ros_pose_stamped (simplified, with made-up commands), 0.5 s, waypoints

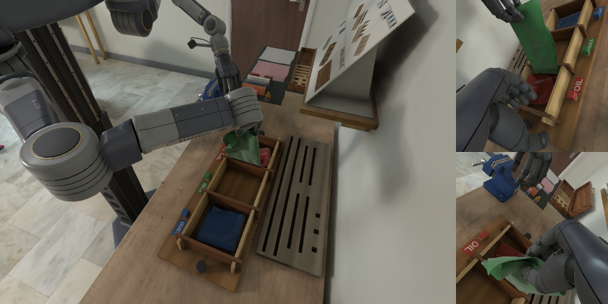R 518 46 259, -2 11 -99, -16 98 11, 0, tips 16 41 123, 21 55 125, 4 55 125, -13 51 122, -28 52 109. L 374 281 229, 6 -8 -100, -69 72 -10, 50, tips 15 -14 124, 21 -80 125, 4 -80 125, -12 -80 121, -28 -82 109. Base. Camera 653 -435 720, -23 64 -74, 94 35 1
right_pose: {position: {x: 0.5182, y: 0.0462, z: 0.2590}, orientation: {x: 0.081, y: -0.995, z: -0.053, w: 0.006}}
right_gripper: {position: 0.0000}
right_thumb: {thumb_x: 0.0156, thumb_y: 0.0405, thumb_z: 0.1232}
right_index: {index_x: 0.0214, index_y: 0.0554, index_z: 0.1250}
right_middle: {middle_x: 0.0035, middle_y: 0.0549, middle_z: 0.1247}
right_ring: {ring_x: -0.0127, ring_y: 0.0508, ring_z: 0.1218}
right_little: {little_x: -0.0279, little_y: 0.0523, little_z: 0.1094}
left_pose: {position: {x: 0.3742, y: 0.2808, z: 0.2293}, orientation: {x: -0.371, y: 0.927, z: -0.047, w: 0.015}}
left_gripper: {position: 0.0502}
left_thumb: {thumb_x: 0.0152, thumb_y: -0.0144, thumb_z: 0.1244}
left_index: {index_x: 0.0212, index_y: -0.0796, index_z: 0.1254}
left_middle: {middle_x: 0.0041, middle_y: -0.0796, middle_z: 0.1254}
left_ring: {ring_x: -0.0125, ring_y: -0.0801, ring_z: 0.1215}
left_little: {little_x: -0.0277, little_y: -0.0823, little_z: 0.1089}
base: {forward: 0.0000, left: 0.0000, turn_left: 0.000}

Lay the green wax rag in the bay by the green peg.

right_pose: {position: {x: 0.5279, y: -0.0671, z: 0.1339}, orientation: {x: 0.079, y: -0.985, z: -0.155, w: 0.014}}
right_thumb: {thumb_x: 0.0173, thumb_y: 0.0574, thumb_z: 0.1162}
right_index: {index_x: 0.0208, index_y: 0.0462, index_z: 0.1217}
right_middle: {middle_x: 0.0039, middle_y: 0.0505, middle_z: 0.1227}
right_ring: {ring_x: -0.0127, ring_y: 0.0513, ring_z: 0.1217}
right_little: {little_x: -0.0278, little_y: 0.0523, little_z: 0.1095}
left_pose: {position: {x: 0.3742, y: 0.2805, z: 0.2294}, orientation: {x: -0.371, y: 0.927, z: -0.047, w: 0.015}}
left_gripper: {position: 0.0499}
left_thumb: {thumb_x: 0.0152, thumb_y: -0.0153, thumb_z: 0.1244}
left_index: {index_x: 0.0212, index_y: -0.0789, index_z: 0.1254}
left_middle: {middle_x: 0.0041, middle_y: -0.0795, middle_z: 0.1254}
left_ring: {ring_x: -0.0128, ring_y: -0.0808, ring_z: 0.1214}
left_little: {little_x: -0.0277, little_y: -0.0826, little_z: 0.1089}
